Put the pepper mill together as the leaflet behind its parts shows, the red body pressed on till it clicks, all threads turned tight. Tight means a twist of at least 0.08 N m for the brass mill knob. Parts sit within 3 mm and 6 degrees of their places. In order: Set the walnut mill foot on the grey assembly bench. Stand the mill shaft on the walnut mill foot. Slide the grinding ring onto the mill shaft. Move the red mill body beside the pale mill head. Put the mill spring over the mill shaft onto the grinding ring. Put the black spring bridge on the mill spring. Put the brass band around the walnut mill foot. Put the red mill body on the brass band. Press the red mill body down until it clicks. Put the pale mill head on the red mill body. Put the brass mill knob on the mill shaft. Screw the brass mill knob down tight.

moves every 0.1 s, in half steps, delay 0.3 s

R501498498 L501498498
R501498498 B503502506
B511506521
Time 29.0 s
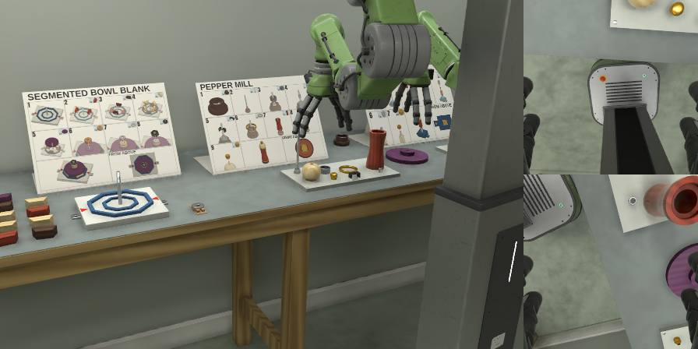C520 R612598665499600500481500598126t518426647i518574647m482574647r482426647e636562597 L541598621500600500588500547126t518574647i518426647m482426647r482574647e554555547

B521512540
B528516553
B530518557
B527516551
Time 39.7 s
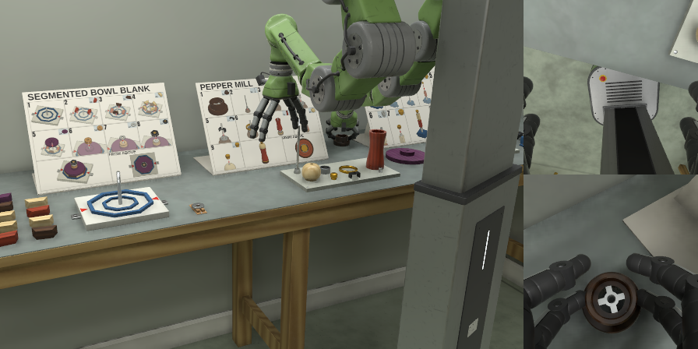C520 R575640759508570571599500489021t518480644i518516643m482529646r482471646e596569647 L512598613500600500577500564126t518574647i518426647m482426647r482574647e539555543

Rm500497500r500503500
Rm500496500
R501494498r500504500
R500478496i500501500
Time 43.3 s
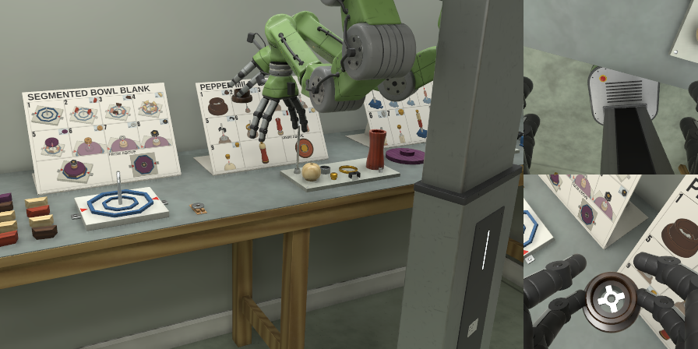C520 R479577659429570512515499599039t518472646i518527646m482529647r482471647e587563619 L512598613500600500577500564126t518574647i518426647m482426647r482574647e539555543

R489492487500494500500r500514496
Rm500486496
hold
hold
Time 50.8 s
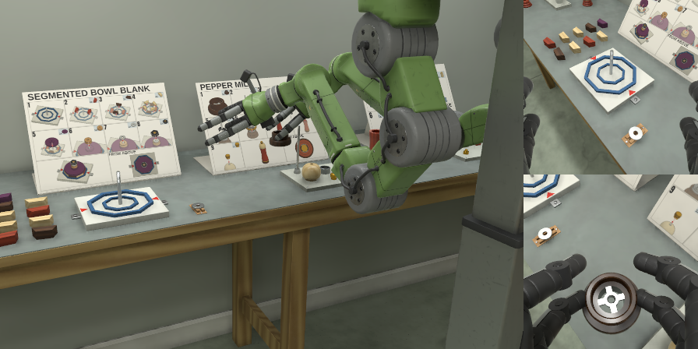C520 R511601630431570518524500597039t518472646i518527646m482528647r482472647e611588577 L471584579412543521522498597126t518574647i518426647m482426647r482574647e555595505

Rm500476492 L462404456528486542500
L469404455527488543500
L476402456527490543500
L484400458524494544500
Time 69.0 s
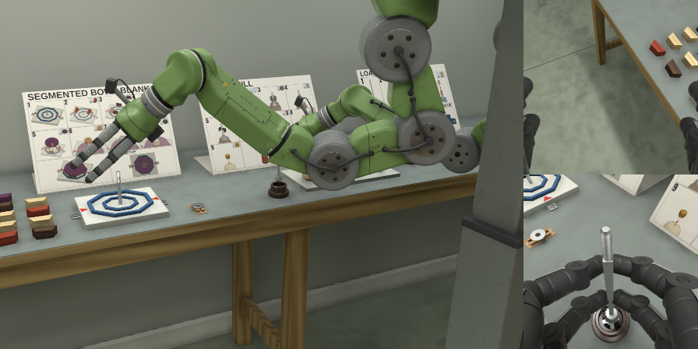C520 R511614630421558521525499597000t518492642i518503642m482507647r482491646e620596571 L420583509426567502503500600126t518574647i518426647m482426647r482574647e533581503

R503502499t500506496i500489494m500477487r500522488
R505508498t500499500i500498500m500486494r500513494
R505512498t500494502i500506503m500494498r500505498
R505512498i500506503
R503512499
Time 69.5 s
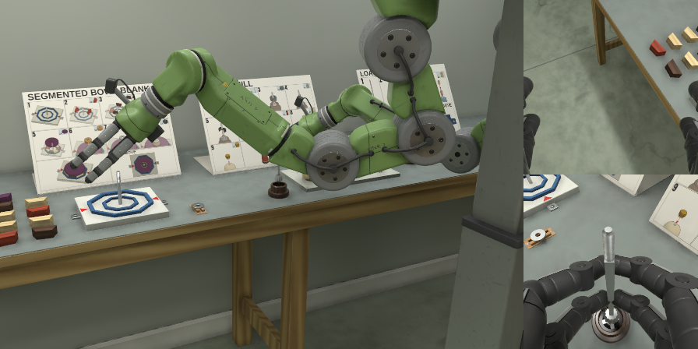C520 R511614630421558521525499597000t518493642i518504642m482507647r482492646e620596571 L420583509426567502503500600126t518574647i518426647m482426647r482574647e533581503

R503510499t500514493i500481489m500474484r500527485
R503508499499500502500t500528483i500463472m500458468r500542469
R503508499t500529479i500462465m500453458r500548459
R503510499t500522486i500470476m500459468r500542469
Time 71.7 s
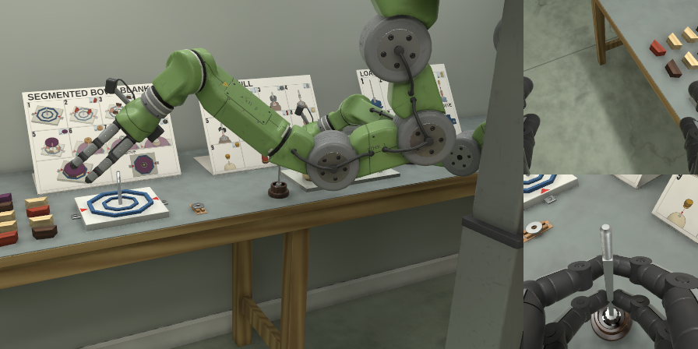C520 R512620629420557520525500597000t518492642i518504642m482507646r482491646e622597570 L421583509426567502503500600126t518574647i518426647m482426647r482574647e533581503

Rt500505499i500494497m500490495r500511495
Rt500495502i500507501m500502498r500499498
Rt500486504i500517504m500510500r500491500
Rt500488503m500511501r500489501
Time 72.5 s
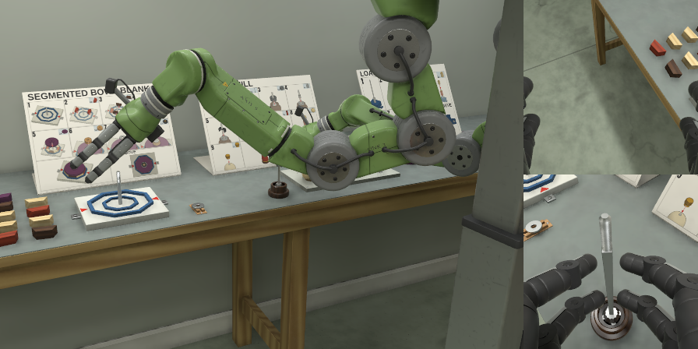C520 R512621629421557520525500597023t518480646i518518646m482515646r482484646e622598570 L420583509426567502503500600126t518574647i518426647m482426647r482574647e533581503

hold
Rt500501500
hold
hold
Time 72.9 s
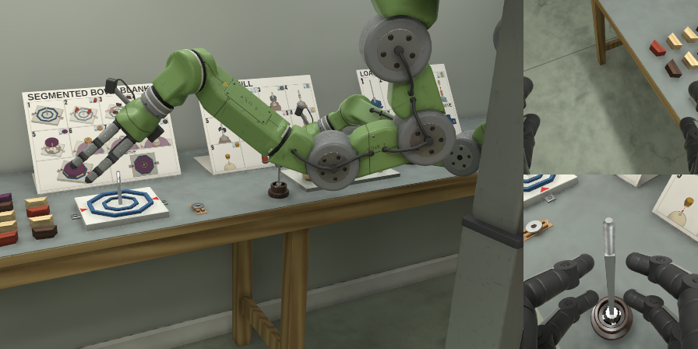C520 R512621629421557520525500597026t518479646i518521647m482519646r482481647e622598570 L421583509426567502503500600126t518574647i518426647m482426647r482574647e533581503

Rt500501501i500499500
R510496498
R531490493
R549484492t500495500i500505500m500505500r500495500
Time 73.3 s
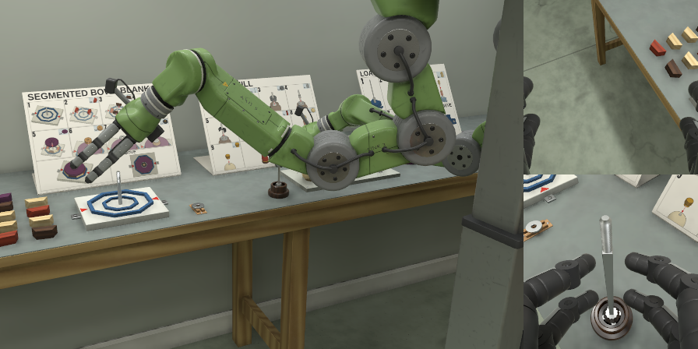C520 R512621629421557520525500597024t518480646i518520647m482519646r482480647e622597570 L421583509426567502503500600126t518574647i518426647m482426647r482574647e533581503

R559482495t500489500i500510500m500511500r500490500
R559488508t500489500i500511500m500511500r500489500
R553496532r500493500
R549504557499500497500
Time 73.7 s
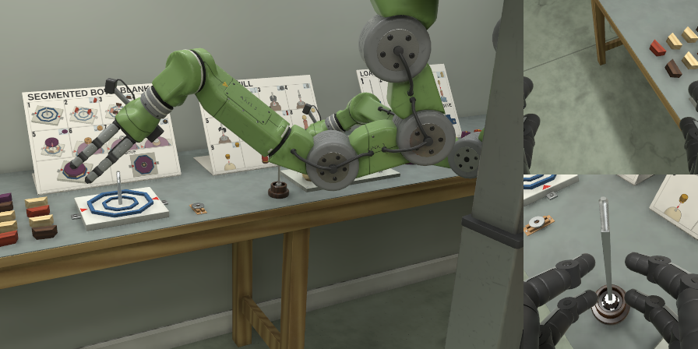C520 R518619628421557520525500597028t518478647i518522647m482522646r482478647e625598568 L420583509426567502503500600126t518574647i518426647m482426647r482574647e533581503

R551510576
R553510584499500497500
R557512586499500497500
R559512587500500496500
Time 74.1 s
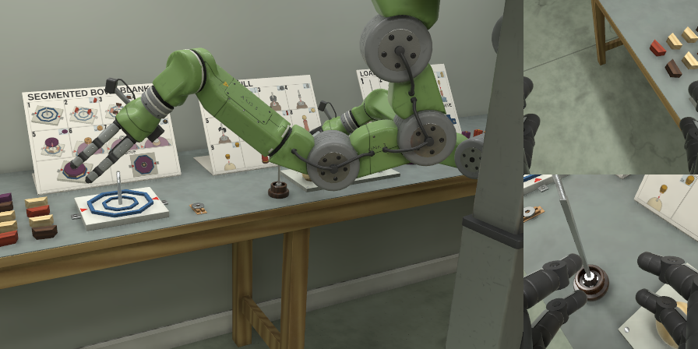C520 R529618636421558520525500597046t518469647i518531647m482531646r482469647e629598567 L421583509426567502503500600126t518574647i518426647m482426647r482574647e533581503

R557514586
R556518583
R551522576499502497500
R540528561
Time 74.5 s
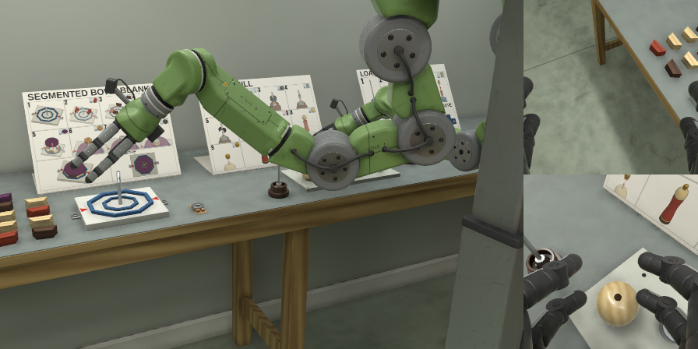C520 R540621654422560519524500597046t518469647i518531647m482531646r482469647e628597575 L421583509426567502503500600126t518574647i518426647m482426647r482574647e533581503

R525530538
R514528516501500498500
R505514503
hold
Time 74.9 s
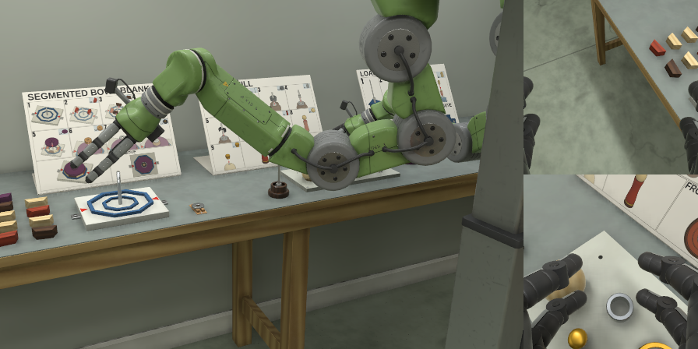C520 R550628669423561519524501597046t518469647i518531647m482531646r482469647e627595586 L421583509426567502503500600126t518574647i518426647m482426647r482574647e533581503

hold
hold
hold
hold
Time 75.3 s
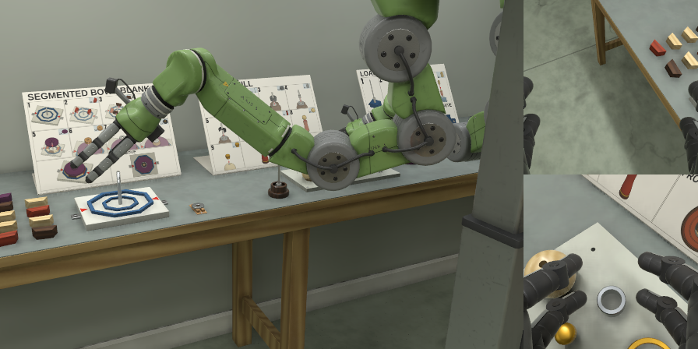C520 R550630670423561519524500597046t518469647i518531647m482531646r482469647e627595586 L421583509426567502503500600126t518574647i518426647m482426647r482574647e533581503

hold
R501498498
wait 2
R497514501
R492528503
R492534503
R496528500
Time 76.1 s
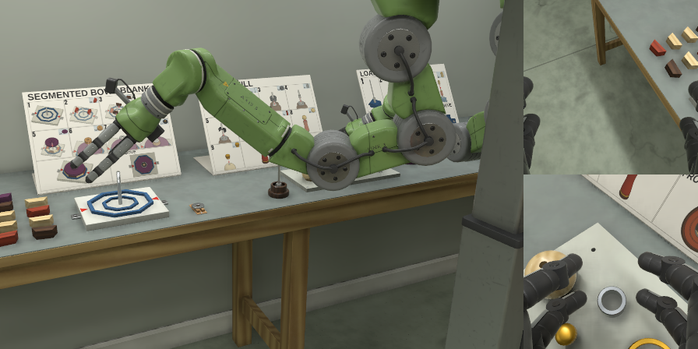C520 R550630670423561519524500597046t518469647i518531647m482531646r482469647e627595586 L421583509426567502503500600126t518574647i518426647m482426647r482574647e533581503

R498526499
R501522498
R501512498
hold
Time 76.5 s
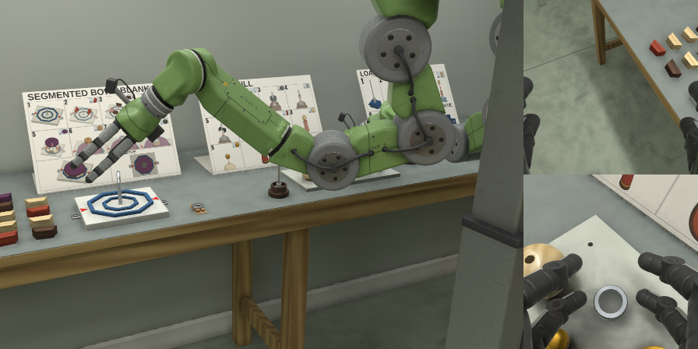C520 R548637670423561519524500597046t518469647i518531647m482531646r482469647e626596587 L421583509426567502503500600126t518574647i518426647m482426647r482574647e533581503

hold
Rt500504500i500497500m500497500r500503500
Rt500506500i500495500m500492500r500505500
Rt500506500i500495500m500495500r500505500
Rt500506500i500495500m500495500r500505500
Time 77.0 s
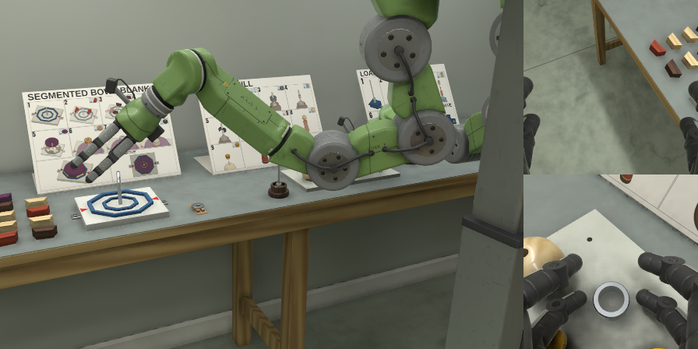C520 R548639670423561519524500597046t518469647i518531647m482531646r482469647e626597587 L421583509426567502503500600126t518574647i518426647m482426647r482574647e533581503

Rt500505500i500495500m500495500r500505500
Rt500502499i500497499m500498499r500502499
Rt500505498i500493498m500493498r500507498
Rt500508497i500488496m500487496r500513496
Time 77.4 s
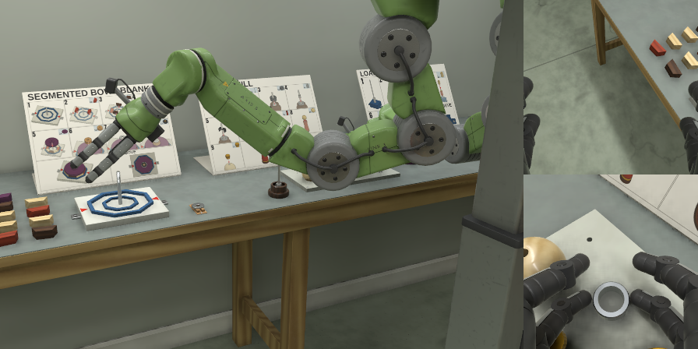C520 R548639670423561519524500597032t518477647i518525647m482525647r482475647e626597587 L421583509426567502503500600126t518574647i518426647m482426647r482574647e533581503

Rt500510497i500486495m500484495r500517495
Rm500484495
Rt500493503i500508504m500498501r500502501
hold
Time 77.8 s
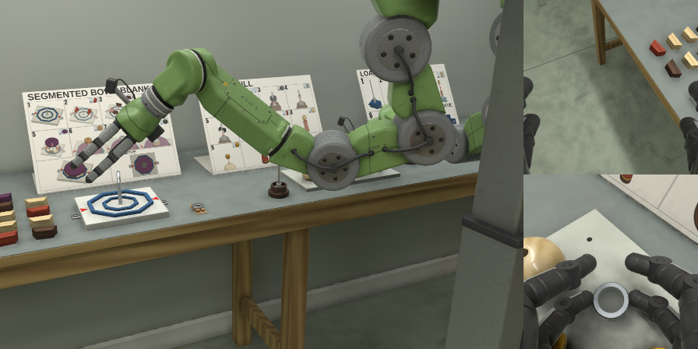C520 R548639670423561519524500597019t518483645i518518645m482523646r482477646e626597587 L421583509426567502503500600126t518574647i518426647m482426647r482574647e533581503

hold
Ri500504501m500496500r500504500
Rm500496499r500504499
R503498499m500495499r500505499
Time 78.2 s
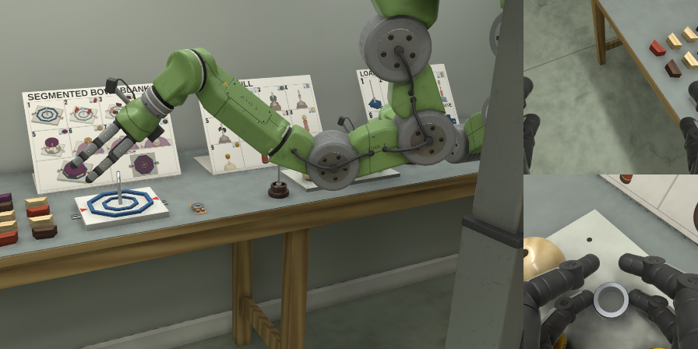C520 R548639670423561519524500597020t518481646i518517646m482524647r482476647e626597587 L421583509426567502503500600126t518574647i518426647m482426647r482574647e533581503

R503480499
R501462498m500494498r500506498
R498452495
R495452488
R484446469m500493498r500507498
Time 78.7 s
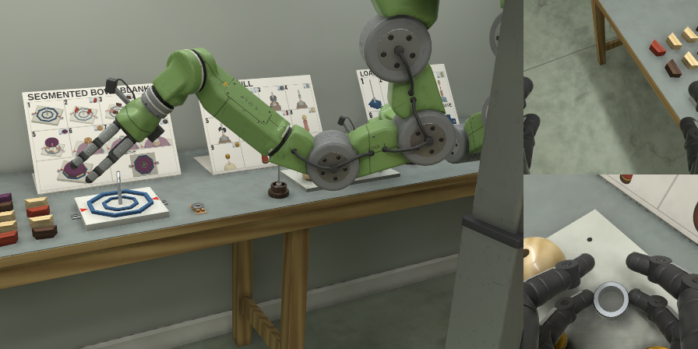C520 R548636670423561519524500597026t518479647i518521647m482523648r482477648e626596587 L421583509426567502503500600126t518574647i518426647m482426647r482574647e533581503

R474438450
R464432434500500500500
R462428426m500492498r500508498e497500467 Le500498500
R458430424r500508497
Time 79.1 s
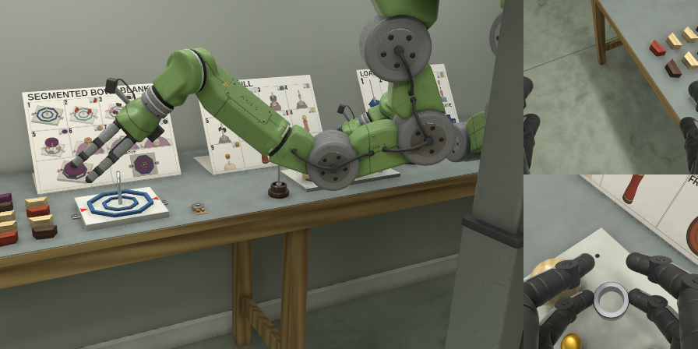C520 R546626666423561520525500597026t518479647i518521647m482523647r482477647e626595583 L421583509426567502503500600126t518574647i518426647m482426647r482574647e533581503

R458430424m500491497r500509497
R458432424
R458430424r500509497
R454432424m500491497
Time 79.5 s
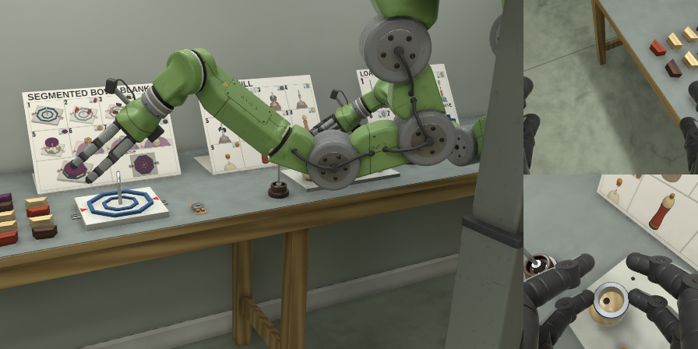C520 R539613653424562520525499597026t518479647i518521647m482523647r482477647e626595577 L421583509426567502503500600126t518574647i518426647m482426647r482574647e533581503

R449434429m500490497r500510497 L503498499
R441442440
R434450457
R439470479m500489497r500511497
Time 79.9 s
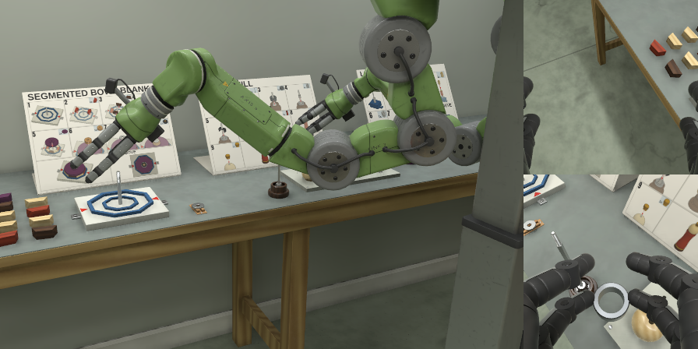C520 R529599638424561520525499597026t518479647i518521647m482523647r482477647e624592573 L421583509426567502503500600126t518574647i518426647m482426647r482574647e533581503

R450486497
R474496502
R495498502m500488497
Rr500512497
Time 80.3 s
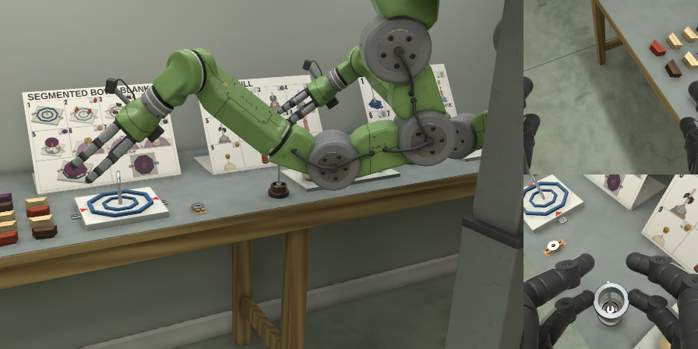C520 R516590628424562520525500597026t518479647i518521647m482523647r482477647e617588574 L421583509426567502503500600126t518574647i518426647m482426647r482574647e533581503

hold
hold
Rm500487497
R499510502m500487496r500513496
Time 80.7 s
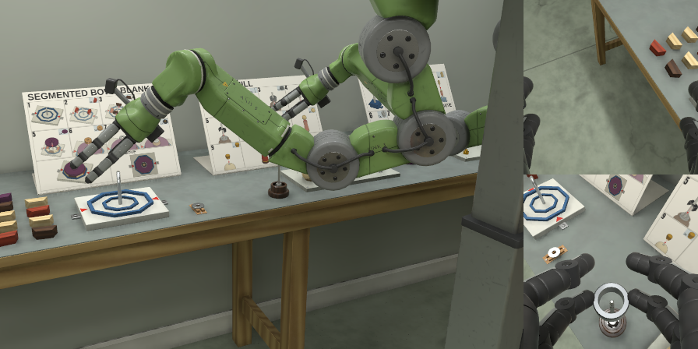C520 R512590629424562519525500597026t518479647i518521647m482522647r482477647e614587575 L421583509426567502503500600126t518574647i518426647m482426647r482574647e534581503

R494528503
R494552503r500514496
R497574501500500500500m500487496
R503588499
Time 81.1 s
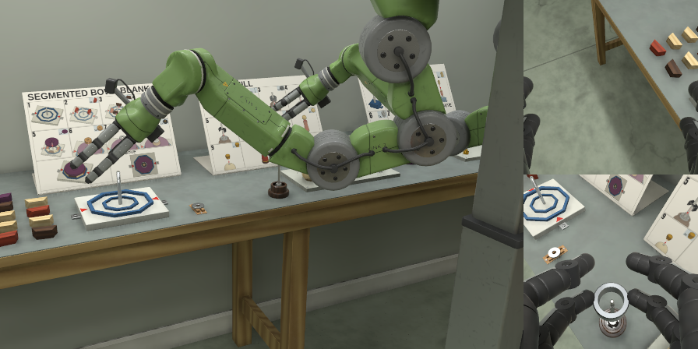C520 R512590629424561519525500597026t518479647i518521647m482522647r482477647e614587575 L420583509426567502503500600126t518574647i518426647m482426647r482574647e533581503

R505594498m500486496
R505592498r500515496
R503590499m500486496
R503584499m500486495r500515495
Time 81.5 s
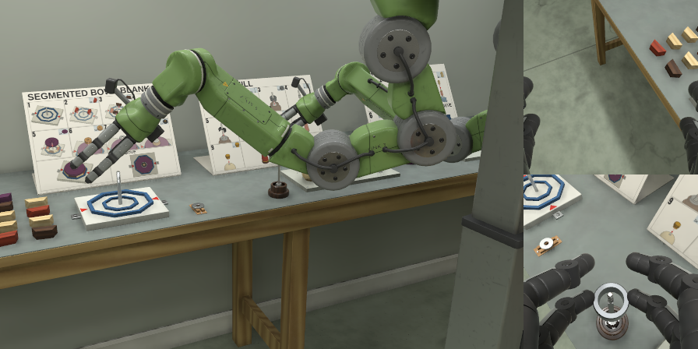C520 R511605630424562519524500597026t518479647i518521647m482522647r482477647e616591573 L421583509426567502503500600126t518574647i518426647m482426647r482574647e533581503

R503574499
R504556500m500485495r500516495
R503536499m500485495
R503522499
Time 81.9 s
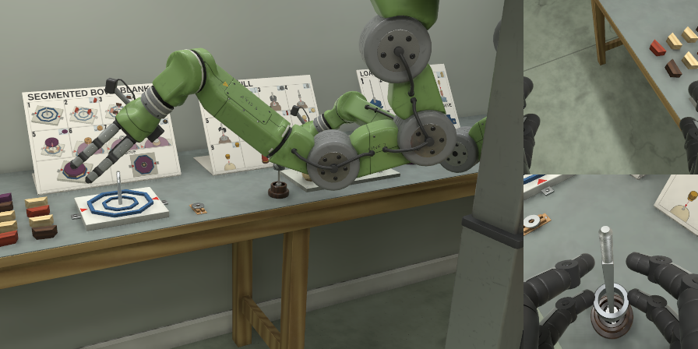C520 R511626629424562519524500597026t518479647i518521647m482522647r482478647e620597571 L421583509426567502503500600126t518574647i518426647m482426647r482574647e533581503

R504516497
R503510499m500484495
R503504499r500517495
R503500499m500484494r500517494
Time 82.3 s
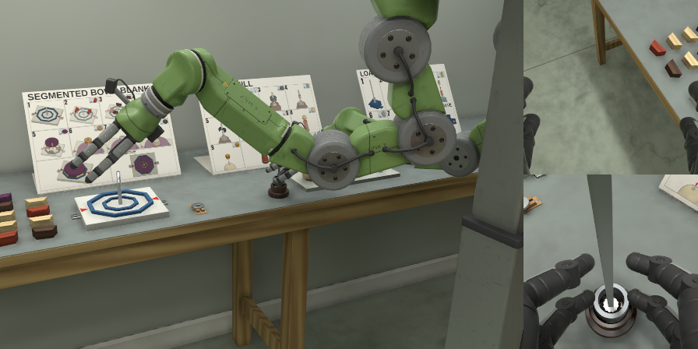C520 R511633629424562519524500597026t518479647i518521647m482522647r482478647e620598571 L421583509426567502503500600126t518574647i518426647m482426647r482574647e533581503

hold
hold
Rm500483494
Rt500494500i500505500m500489495r500512495
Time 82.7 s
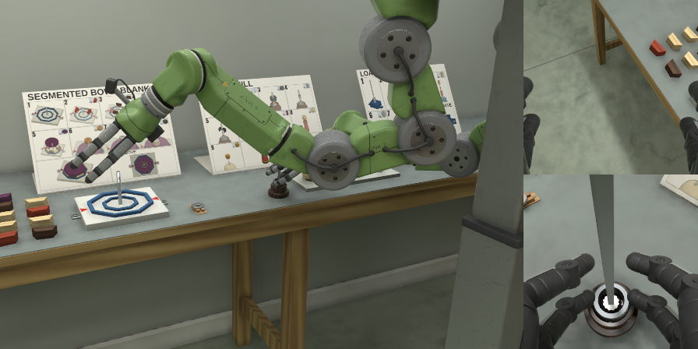C520 R511635629424562519525500597026t518479647i518521647m482522647r482478647e620599571 L420583509426567502503500600126t518574647i518426647m482426647r482574647e533581503

Rt500490500i500510500m500495496r500506496
Rm500496497r500504496
Rm500497498r500503497
Rm500498499r500502498
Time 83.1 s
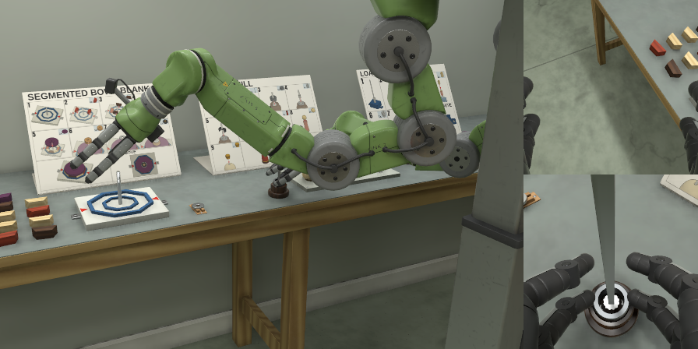C520 R511635629424562519525500597028t518478647i518522647m482522646r482478647e620599571 L421583509426567502503500600126t518574647i518426647m482426647r482574647e533581503

Rm500500499r500501499
Rm500501500r500499500
Rm500502501r500498501
Rm500503501r500496501
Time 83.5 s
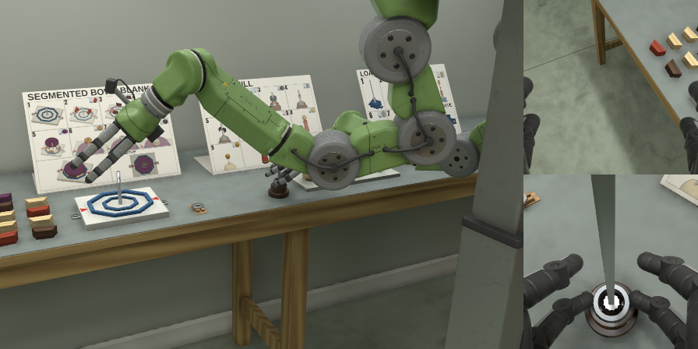C520 R511635629424562519525500597046t518469647i518531647m482524645r482477644e620599571 L420583509426567502503500600126t518574647i518426647m482426647r482574647e533581503

Rm500505502r500494502
Rm500505502r500495502
Rm500504501
hold
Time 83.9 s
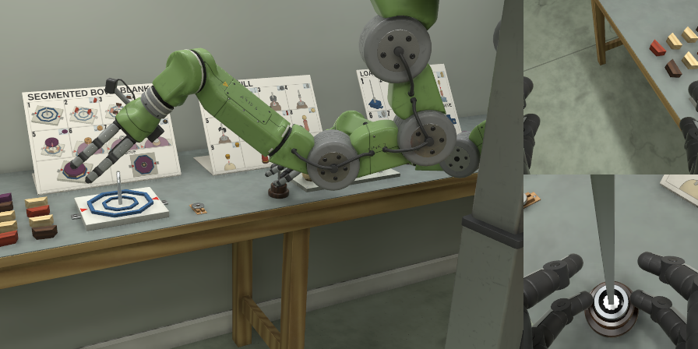C520 R511635629424562519525500597046t518469647i518531647m482526645r482475645e620599571 L421583509426567502503500600126t518574647i518426647m482426647r482574647e533581503

R515492497r500499500
R536482492
R556472491t500495500i500505500m500505500r500495500
R568466499t500489500i500510500m500510500r500489500
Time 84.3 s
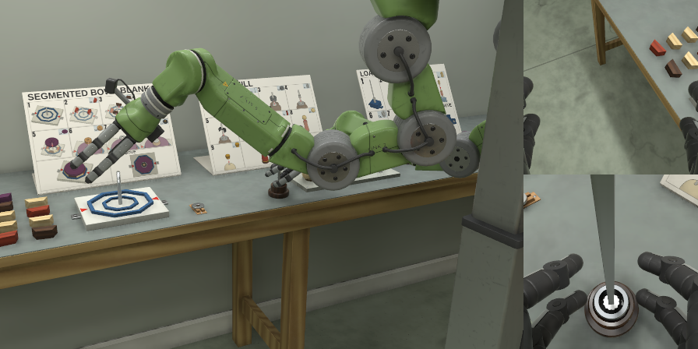C520 R512634629424562519525500597046t518469647i518531647m482531647r482470647e621599570 L420583509426567502503500600126t518574647i518426647m482426647r482574647e533581503

R575464516i500510500
R578466540499500497500m500506500
R580466559
R580464568
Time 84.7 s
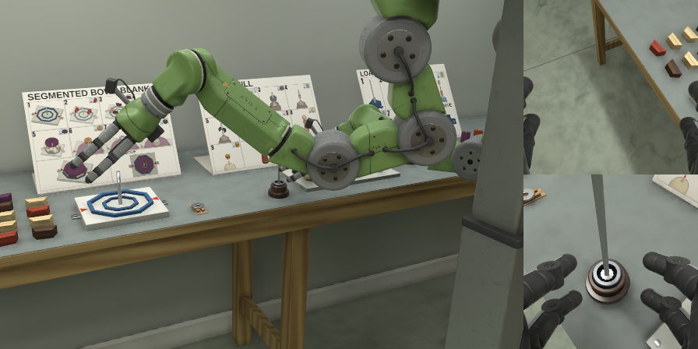C520 R524628629424562520525500597063t518460647i518539647m482539647r482461647e629599565 L421583509426567502503500600126t518574647i518426647m482426647r482574647e533581503

R583464570499500497500
R585462571
R585462571
R587462572499500497500
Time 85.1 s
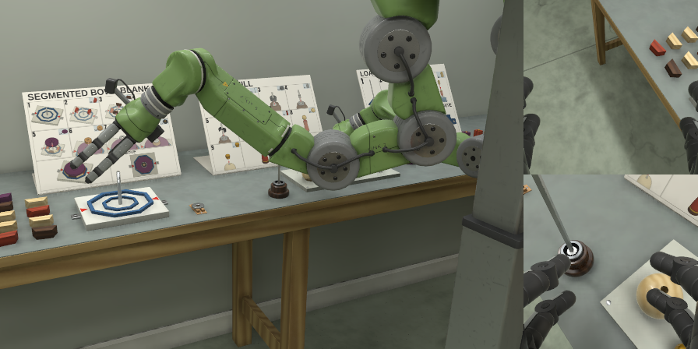C520 R539622640424563519525500597067t518459647i518542647m482541647r482459647e631598567 L420583509426567502503500600126t518574647i518426647m482426647r482574647e533581503

R588464570
R585462571500500496500
R583464570
R583462570
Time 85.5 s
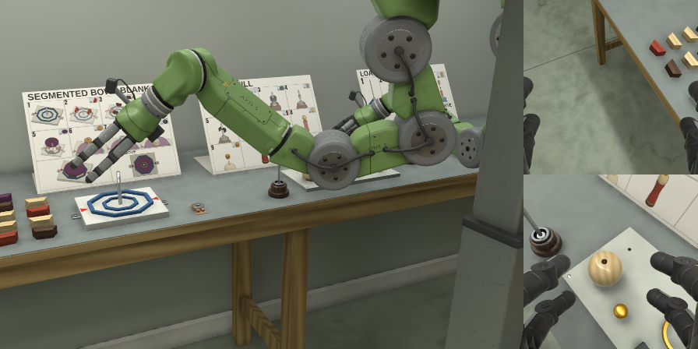C520 R556614655425564519524500597067t518459647i518542647m482541647r482459647e632595573 L421583509426567502503500600126t518574647i518426647m482426647r482574647e533581503

R586464569499500497500
R586464569
R581472565500502496500
R573484558
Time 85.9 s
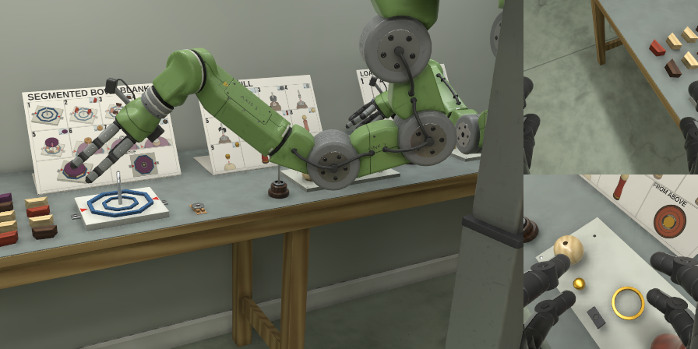C520 R575606671426565518524500597067t518459647i518542647m482541647r482459647e634588587 L421583509426567502503500600126t518574647i518426647m482426647r482574647e533581503

R556498545
R534514526
R515518510499500497500
R504510500
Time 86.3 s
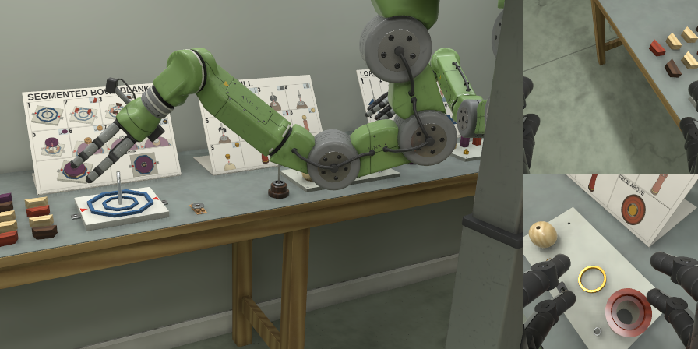C520 R589603682427566518525500597067t518459647i518542647m482541647r482459647e637583596 L421583509426567502503500600126t518574647i518426647m482426647r482574647e533581503

hold
hold
R501498498
R500506500
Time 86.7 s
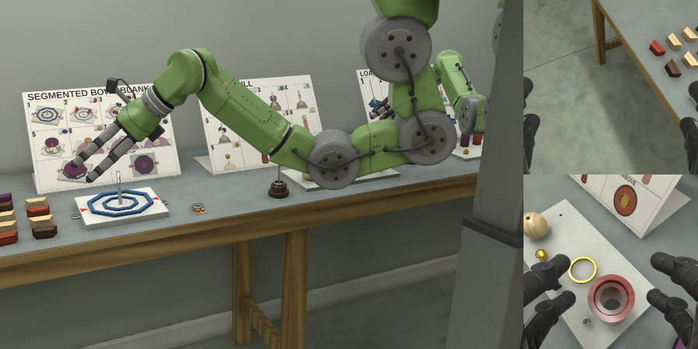C520 R592606685428567518524501597067t518459647i518542647m482541647r482459647e639582599 L421583509426567502503500600126t518574647i518426647m482426647r482574647e533581503

R495520502
R493530501502500501500
R493530501
R496526498
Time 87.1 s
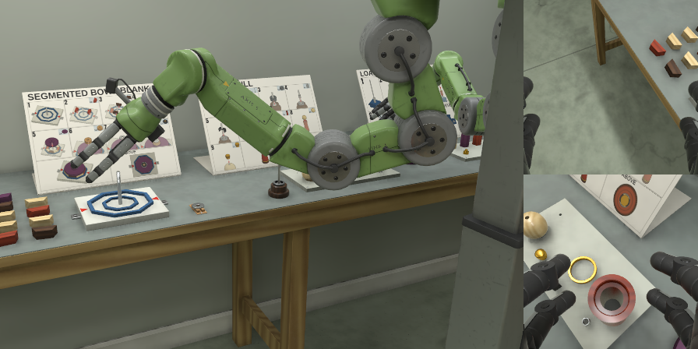C520 R592607685428567518524500597067t518459647i518542647m482541647r482459647e639582599 L421583509426567502503500600126t518574647i518426647m482426647r482574647e533581503

R498522499
R501518498
hold
hold
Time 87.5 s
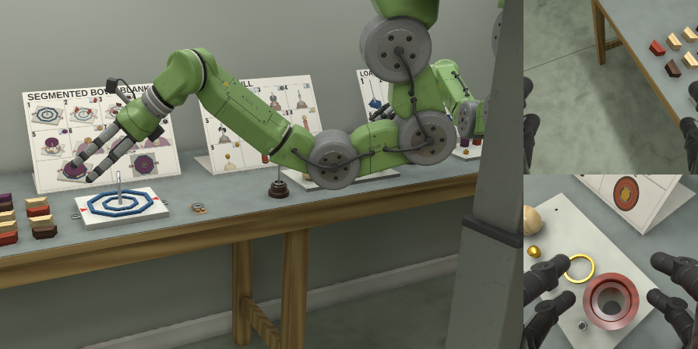C520 R590613685428567518524500597067t518459647i518542647m482541647r482459647e638585598 L421583509426567502503500600126t518574647i518426647m482426647r482574647e533581503

hold
Rt500506500i500494500m500494500r500506500
Rt500511500i500489500m500489500r500511500
Rt500508500i500492500m500493500r500507500
Rt500507498i500490498m500490498r500510498
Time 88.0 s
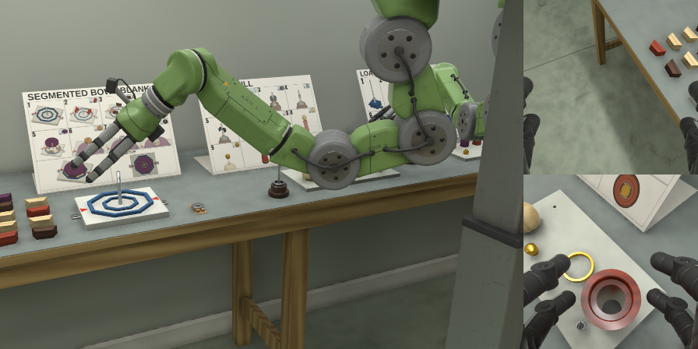C520 R590615685428567518524500597065t518460647i518541647m482540647r482460647e638585598 L421583509426567502503500600126t518574647i518426647m482426647r482574647e533581503

Rt500514496i500480494m500479494r500521494
Rt500521493i500470489m500468489r500532489
Ri500475491m500467489r500533489
Rt500490504i500514505m500497501r500503501
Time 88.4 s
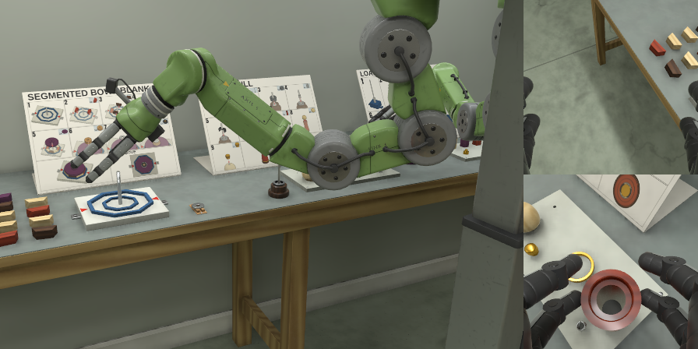C520 R590615685428567518524500597043t518470646i518529646m482533646r482467646e638585598 L421583509426567502503500600126t518574647i518426647m482426647r482574647e533581503

Rr500503501
Rm500496501r500504501
Rm500494500r500506500
Rm500493499r500507500
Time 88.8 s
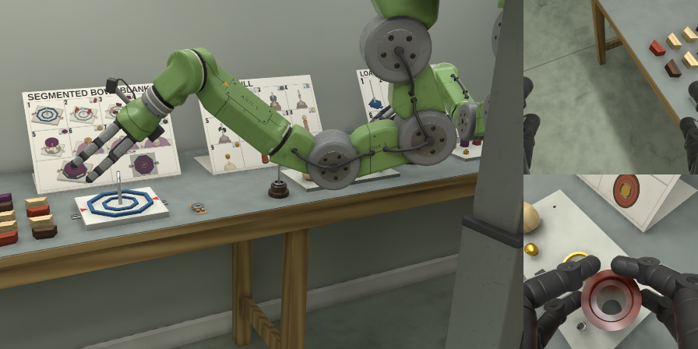C520 R590614685428567518524500597029t518475646i518521645m482533647r482467647e638585598 L421583509426567502503500600126t518574647i518426647m482426647r482574647e533581503

Rt500499500r500508499
R496492498m500492499
R491476495m500492498r500509498
R473466491m500491498r500510498
R448470482m500490498
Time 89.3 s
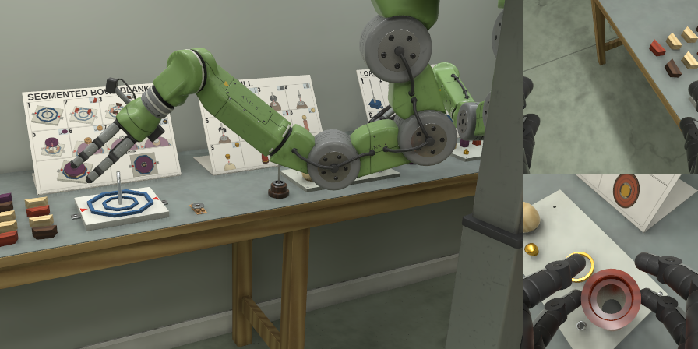C520 R590614685428567518524500597041t518471647i518528646m482533648r482467648e638585598 L421583509426567502503500600126t518574647i518426647m482426647r482574647e533581503

R423478474m500489498r500511498
R406480469m500489497r500512497
R397480469m500488497
R394482470r500513497
